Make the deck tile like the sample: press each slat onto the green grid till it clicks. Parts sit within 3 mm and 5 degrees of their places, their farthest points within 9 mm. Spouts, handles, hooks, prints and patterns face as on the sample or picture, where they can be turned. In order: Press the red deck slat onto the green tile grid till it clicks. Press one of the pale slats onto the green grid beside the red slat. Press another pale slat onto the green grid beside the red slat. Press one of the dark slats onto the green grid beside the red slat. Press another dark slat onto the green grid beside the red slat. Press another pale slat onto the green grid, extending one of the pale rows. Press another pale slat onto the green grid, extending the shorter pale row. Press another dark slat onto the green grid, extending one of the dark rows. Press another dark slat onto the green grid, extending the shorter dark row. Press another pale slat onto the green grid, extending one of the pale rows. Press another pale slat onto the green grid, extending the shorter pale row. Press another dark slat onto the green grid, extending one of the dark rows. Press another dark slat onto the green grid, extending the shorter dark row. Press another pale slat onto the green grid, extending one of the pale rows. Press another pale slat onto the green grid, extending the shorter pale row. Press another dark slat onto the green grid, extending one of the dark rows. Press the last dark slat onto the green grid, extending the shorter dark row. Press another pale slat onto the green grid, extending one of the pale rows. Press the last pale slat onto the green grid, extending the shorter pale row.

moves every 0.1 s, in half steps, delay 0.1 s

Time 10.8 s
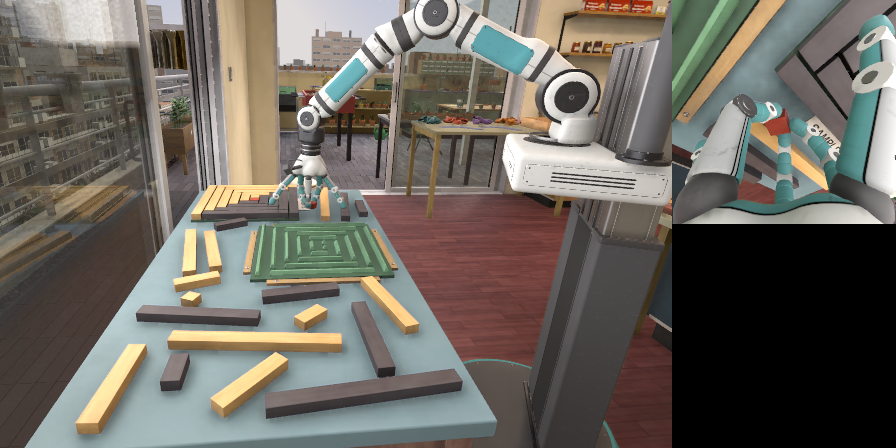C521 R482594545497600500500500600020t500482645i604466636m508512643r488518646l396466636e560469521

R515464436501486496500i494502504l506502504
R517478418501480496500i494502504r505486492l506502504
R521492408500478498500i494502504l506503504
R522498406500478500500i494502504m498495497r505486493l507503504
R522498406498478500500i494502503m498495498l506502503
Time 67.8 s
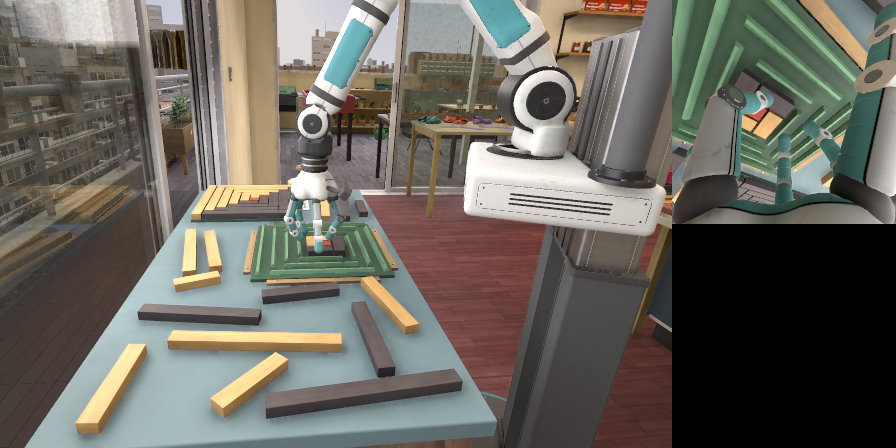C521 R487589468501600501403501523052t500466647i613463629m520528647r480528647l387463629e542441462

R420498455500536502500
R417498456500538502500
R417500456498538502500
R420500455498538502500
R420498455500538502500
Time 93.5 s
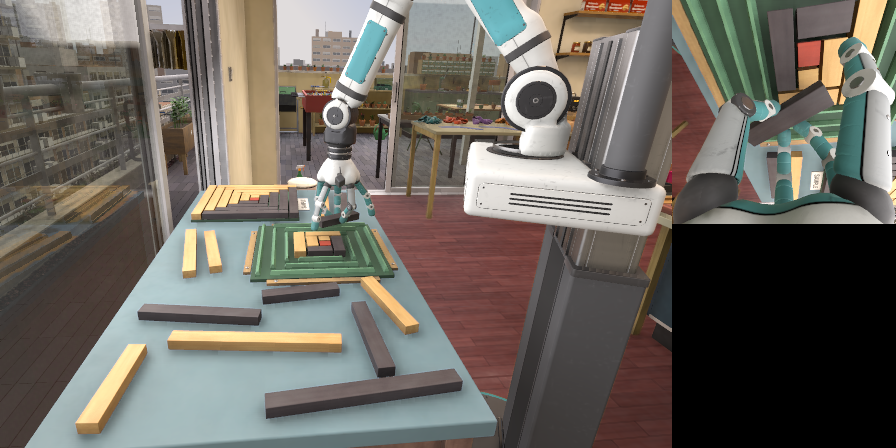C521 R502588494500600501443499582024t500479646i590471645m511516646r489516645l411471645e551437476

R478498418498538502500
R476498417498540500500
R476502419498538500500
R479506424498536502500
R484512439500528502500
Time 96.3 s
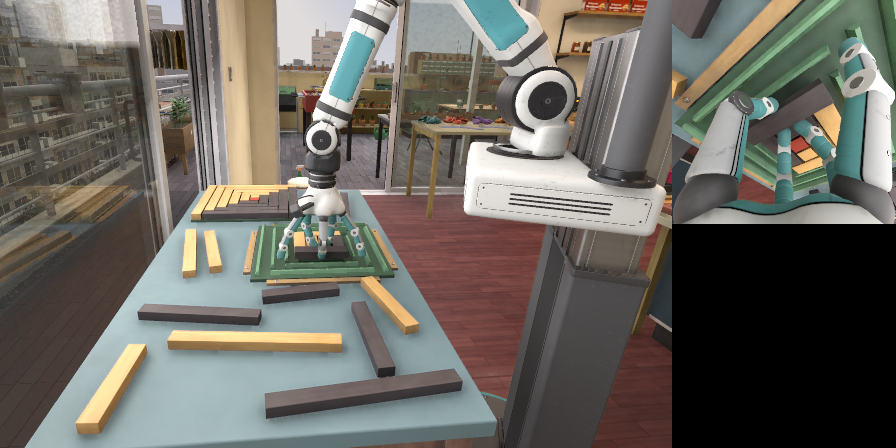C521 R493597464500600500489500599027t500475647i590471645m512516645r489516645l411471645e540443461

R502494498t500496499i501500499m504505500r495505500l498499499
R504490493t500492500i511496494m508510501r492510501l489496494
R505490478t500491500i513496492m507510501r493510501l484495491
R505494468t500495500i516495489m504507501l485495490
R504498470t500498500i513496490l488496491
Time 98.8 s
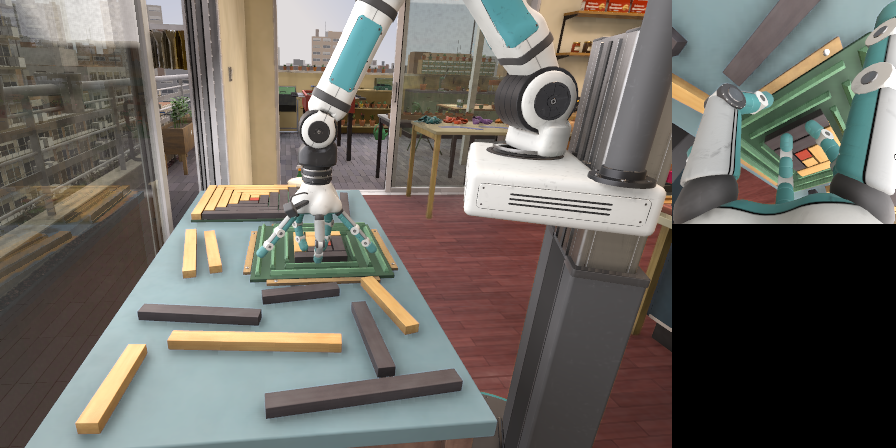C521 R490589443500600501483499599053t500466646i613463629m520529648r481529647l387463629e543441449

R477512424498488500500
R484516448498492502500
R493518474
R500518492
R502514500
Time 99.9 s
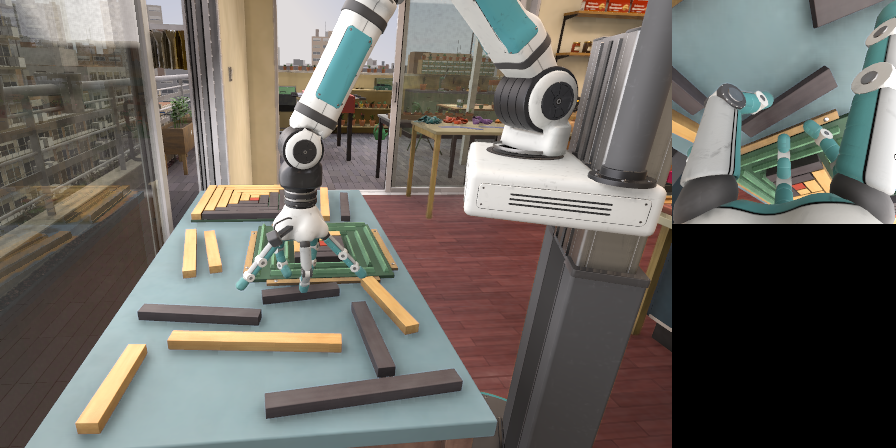C521 R485595427500600500475500597053t500466646i613463629m520528647r480527647l387463629e538447441

R502530498t500507500m495493499r505493499
R502530498t500509500m493491499r507491499
R502520500t500510500m493491500r507491500
R502508502t500506500m497496500r503497500
Rt500505498i499500501m498497498r502497498l501500501
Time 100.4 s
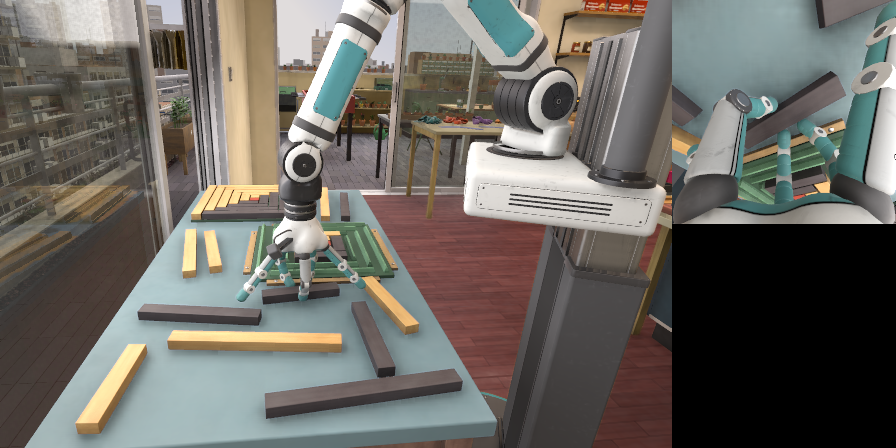C521 R484601427500600500475500597032t500475647i613463629m514520647r486519647l387463629e534450440

Rt500510495i496501504m495493496r505493496l503501503
Rt500515492i493502506m492489493r508489493l506502506
Ri493503506r507489494l507503506
Ri494502505l507502506
R504496501t500514492i494502505m496490495r504489495l506502505
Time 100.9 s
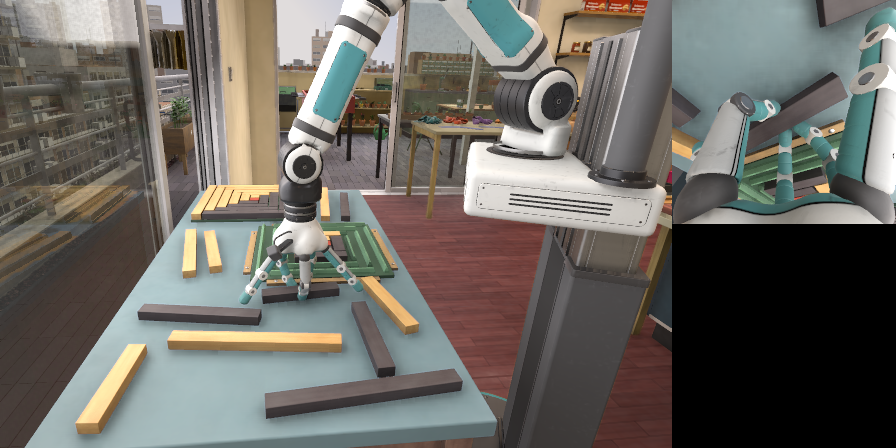C521 R484602427500600500475500597024t500479646i606465635m510517645r490517645l394465635e534451440

R504490501i494502505l506502505
R502478500i494502504m497490495l504501503
R502466502i497501502
R505456505500498500500
R508452510500494500500i497501501m497489495r503488494
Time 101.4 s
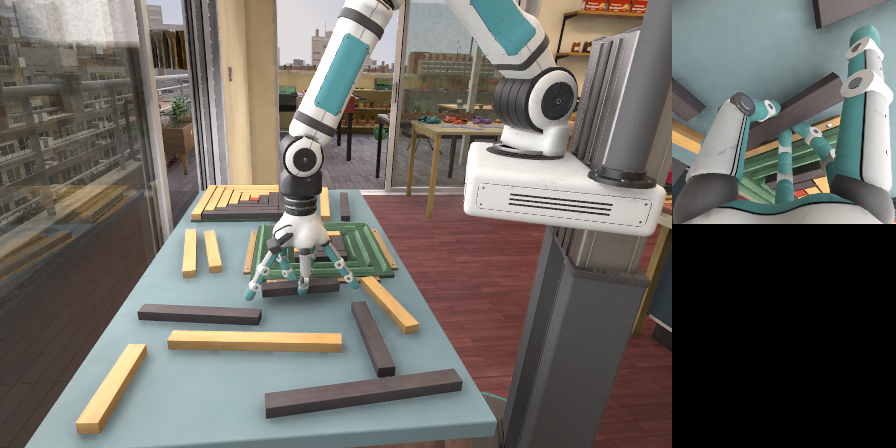C521 R484598427500600500475500597024t500479645i599468641m510517645r490517645l400467640e536448441

R512456521500484500500
R517466534500474500500i496501502m498489495
R522480541500468500500i495502503
R525492546500466498500i494502503m498489496r502488495
R525498548500466498500
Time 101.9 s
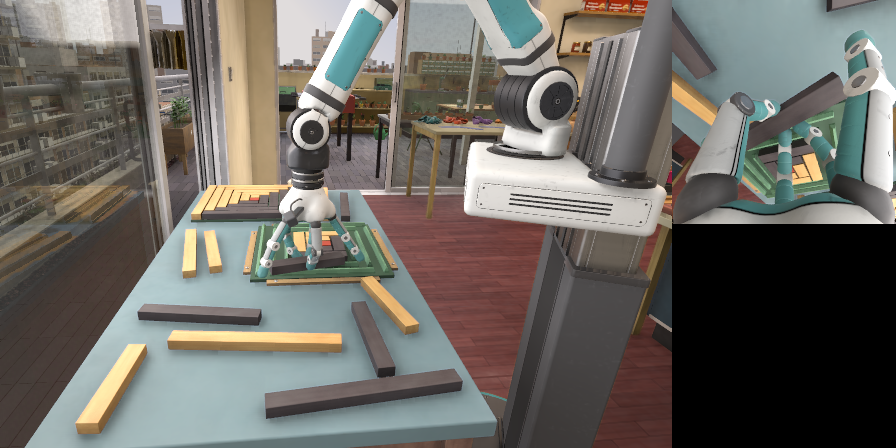C521 R488588434500600500458500591024t500479646i594469643m510516645r490516645l400467640e544441446

R525498548500464500500
R525498546500464500500
R525498546502464500500
R525498548502464500500
R525498548500464500500t500515492i499500500m499489495
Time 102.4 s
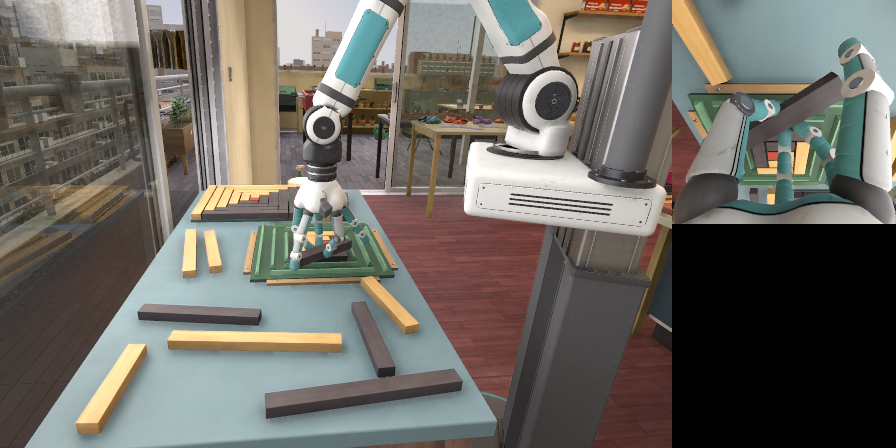C521 R494588446500600500430500571024t500478646i590471645m510516645r489516645l400467640e547438452

R525498546500464500500
R527498547500464500500
R525498548500464500500
R525498548500466500500m499489495r501488495
R525498546502466500500
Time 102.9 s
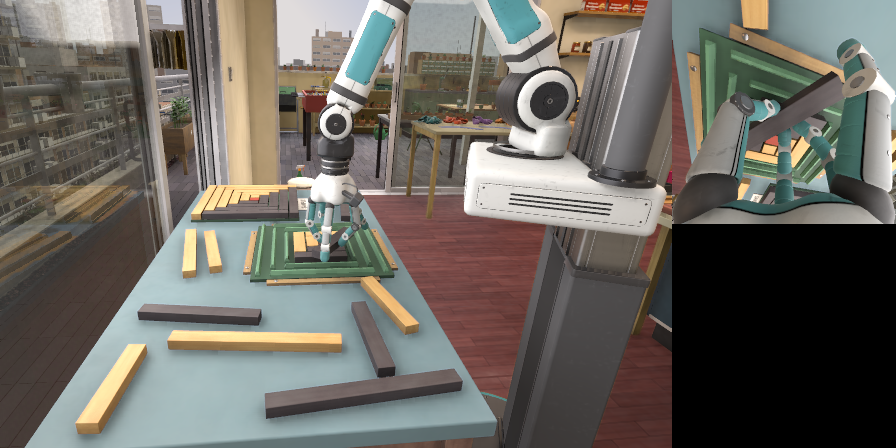C521 R501588459500600500410500543024t500478646i589471645m511516645r489516645l400467640e550436458

R527498547502464500500
R525498548500464500500
R525498548500464500500
R525502546500464500500m500488495
R524506544502466500500
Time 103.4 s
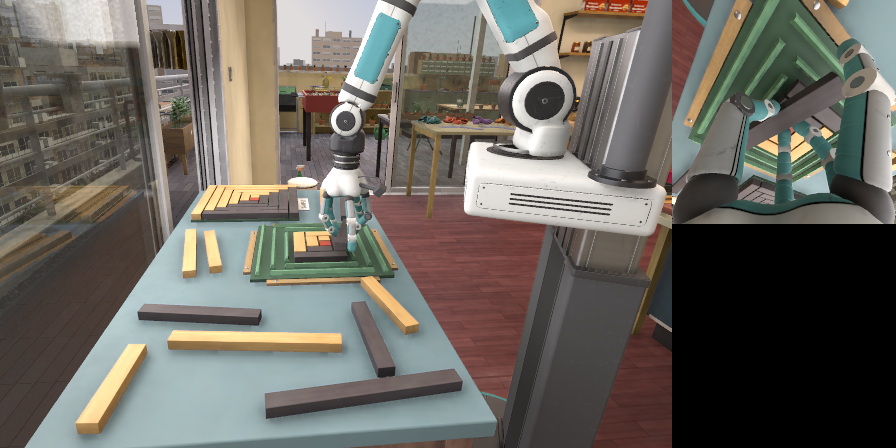C521 R507588472500600500401500511024t500478646i589471645m511516645r489516645l400467640e553434465

R519512535502474500500r500487495
R514518523500482500500
R510524512500490500500
R505524505
R502518502
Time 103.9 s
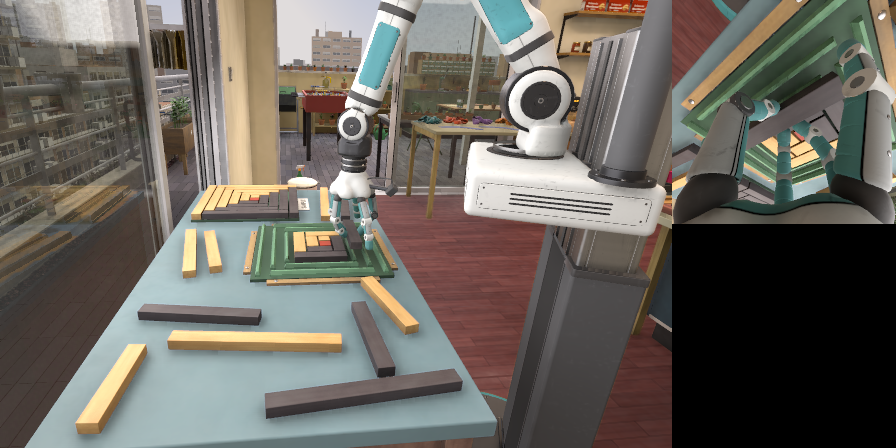C521 R511592480500600500401500489024t500478646i589471645m511516645r489515645l400467640e551436470

R502510502
R504504501
hold
R502500500m501489495
hold
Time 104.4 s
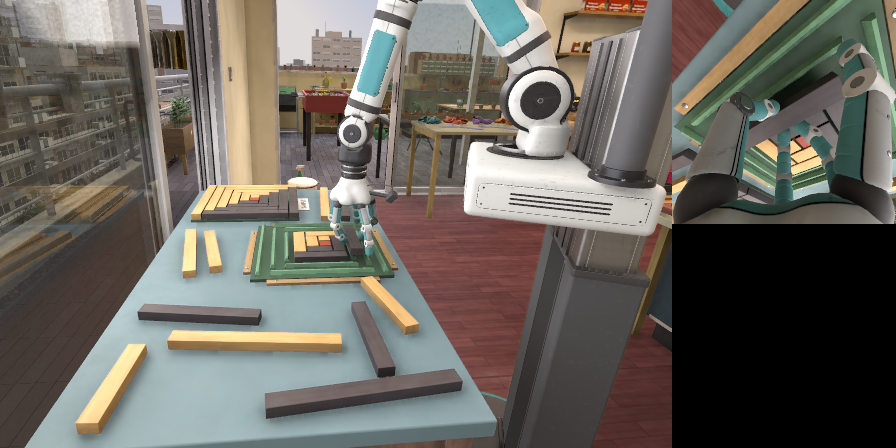C521 R511596480500600500401500489024t500478646i589471645m511516645r489515645l400467640e548438471

Rt500512494m499493497r502492496
R502502500t500504498m500497499r500497499
R500504498t500499500m500500501r499500500
Rm501500500r499500500
R502500500m501501500r499501500
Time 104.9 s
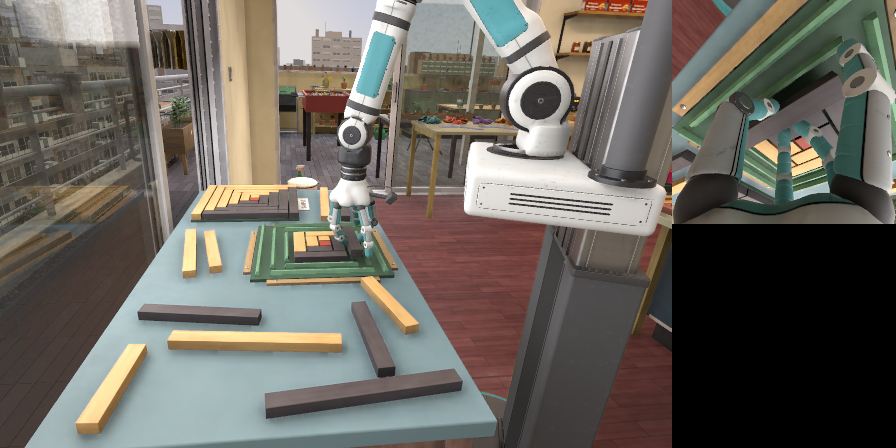C521 R511596480500600500401500489026t500476646i589471645m511516646r489516646l400467640e547439471

Rt500500499r499501500
Rt500498499i502500499m503503500r497503500l499500499
R506494501t500493500i509497495m507508501r493508501l495499496
R512490502t500489500i513496493m510513501r490513501
R524490503t500493501i517494490m507509501r493509501l489496491
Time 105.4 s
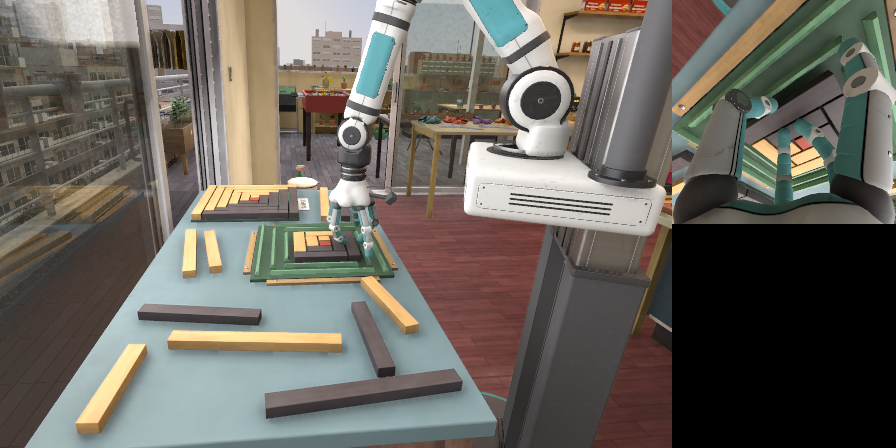C521 R511596480500600500401500489034t500473646i591470644m514519645r486519646l401468640e547439471

R534494505m503504500r497504500
R534500505i510497492l492497494
R524504503
R514514503l496499496
R506524501i504499496m500500501l496499496
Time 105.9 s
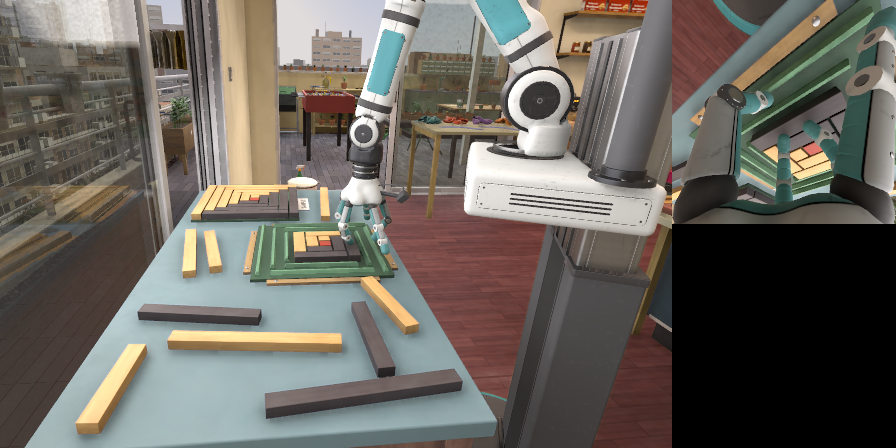C521 R518596481499600500401499489052t500466647i609465633m520528646r480527646l391464633e550437471

R504532501r500501501
R506540501
R510540502m499504504r500504504
R512538500r499506506
Rm499507506r499508506
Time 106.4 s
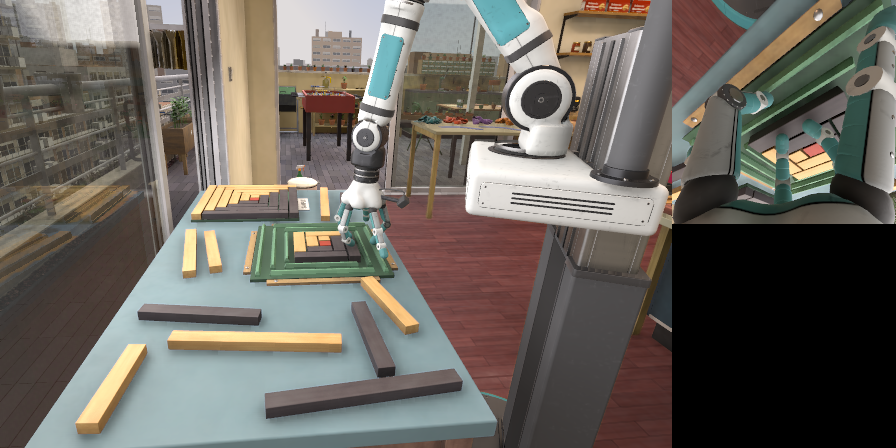C521 R517598481495600500401495489048t500466647i610465632m521523642r480523642l388463629e548438472

Rm499508507r499509507
R512536500m499509508r499510508
R512530500m499510508r499512508
R512522500m499512508r498513508
R510508500m498513507r498514507
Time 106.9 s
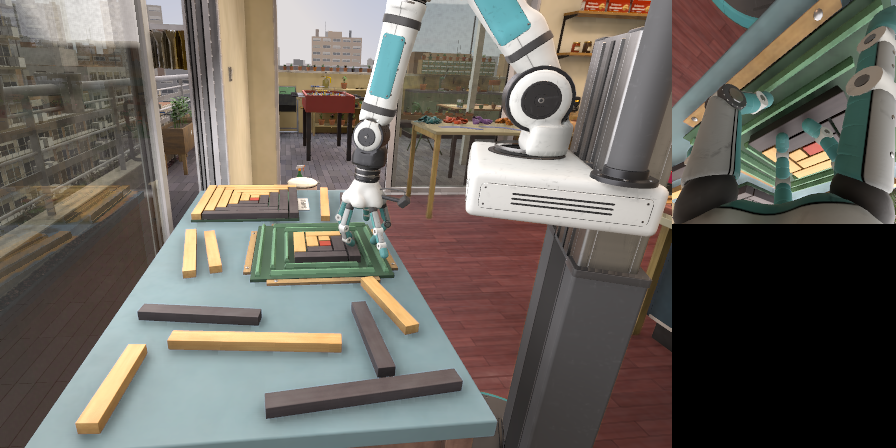C521 R517597481495600500401495489048t500466647i610465632m521524645r481524645l388463629e550437472

R508494500r498513505
R504480491500498492500m500510504r498511503
R501468474501496494500m501506501r498506500
R507468446501492496500m501495497r500495497
R512476423500490498500m501493496r501492496
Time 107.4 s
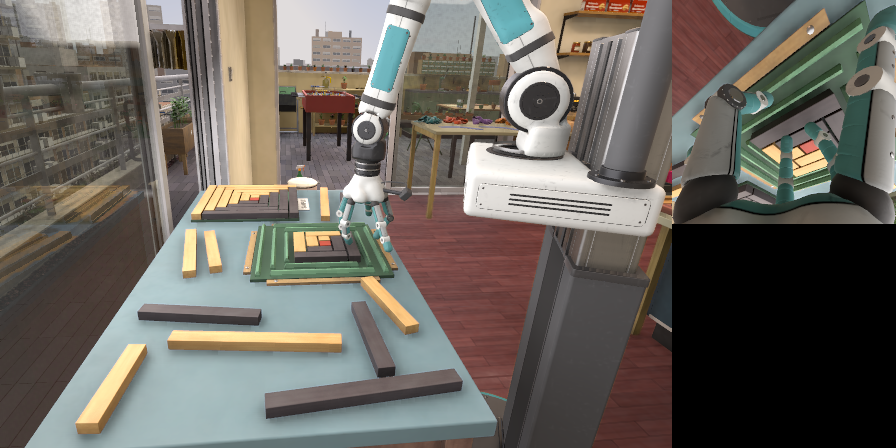C521 R518591477499600500401499487062t500466647i610465632m519535651r479536650l388463629e555433466

R513488407500490500500m501493496r501493497
R515496401498488500500
R515500401498488500500
R515500401498488500500
R513498400498488502500
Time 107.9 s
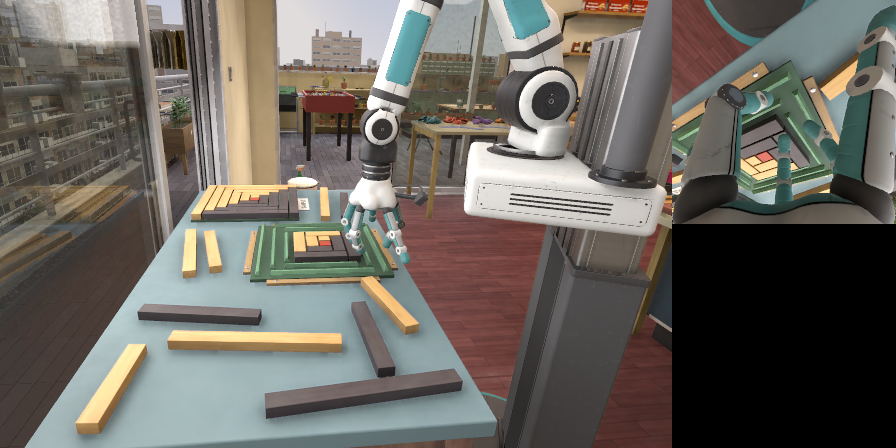C521 R522589450500600501403500476053t500466647i610465632m520527647r480528647l388463629e558431452

R513498400498488502500
R513502400498488500500
R511506406498488500500
R511512427498492500500
R509516449498494500500
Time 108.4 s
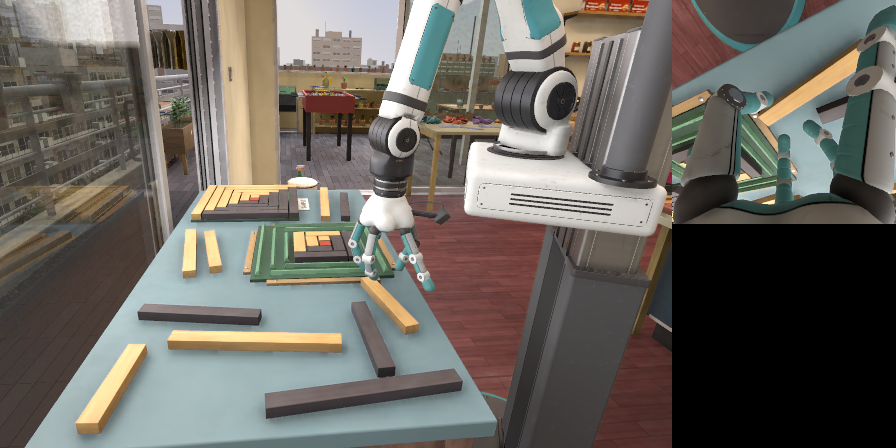C521 R525590426500600501406500466053t500466647i610465632m520527647r480528647l388463629e559432441

R503518474
R502518492
R500516500
R502512500
hold
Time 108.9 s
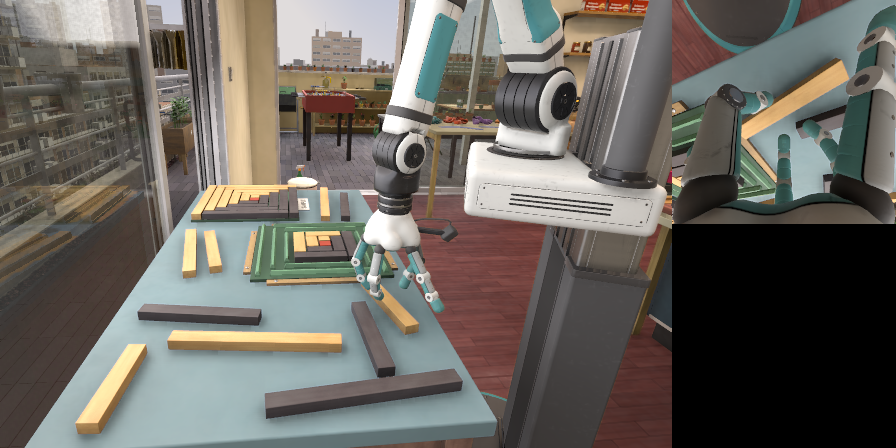C521 R526595419500600501407500464053t500466647i610465632m520527647r480528647l388463629e555436435

hold
hold
R500514502t500504500i503499497m498497500r502496500
R500530502t500508500m496495500r504494500
R502530502t500510500m494492500r506492500
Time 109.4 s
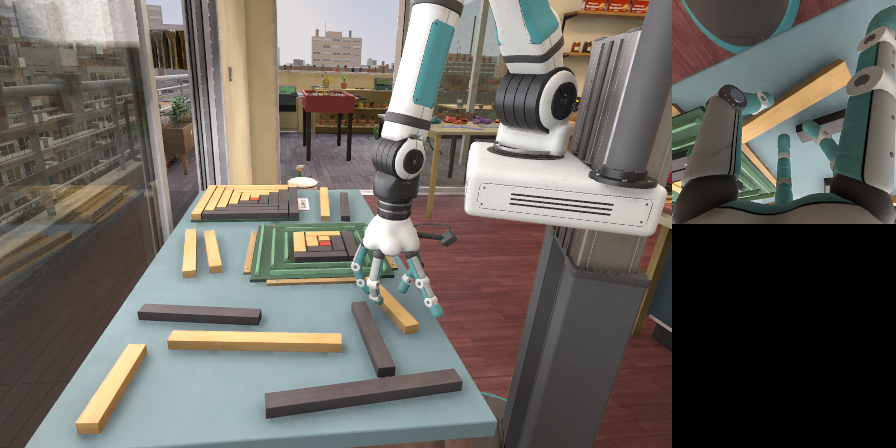C521 R526598419500600501407500464049t500468647i610465632m519526647r481526647l388463629e554437434

R502520500t500511500m493491500r507491500
R502510502t500506500m495494500r504495500
Rt500506500m497496500r504495500
Rt500504498m499497498r502497498
R502498500t500510494i501500499m496493495r505492495l503501503
